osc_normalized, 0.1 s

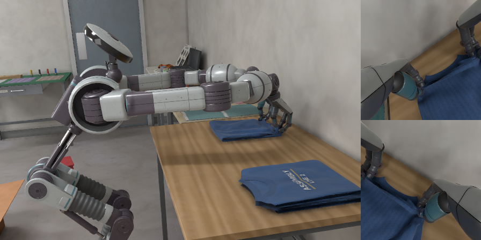R 967 -68 37, -24 3 -97, 97 -7 -24, 0, tips 20 53 151, 30 68 156, 6 70 152. L 978 137 35, -24 1 -97, -97 7 24, 0, tips 21 -57 151, 31 -71 154, 6 -69 154. Base. Camera 169 -1647 608, 18 94 -28, 98 -20 -5

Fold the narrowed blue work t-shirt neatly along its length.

[0.000, 0.000, 0.000, 0.000, 0.000, 0.000, 0.81, -0.006, -0.125, 0.028, 0.000, 0.113, 0.022, 0.000, 0.051, 0.006, 0.000, 0.000, 0.000, 0.000, 0.000, 0.000, 0.83, -0.005, 0.128, 0.028, 0.002, -0.085, 0.019, -0.002, -0.066, 0.012, 0.000, 0.000, 0.000]
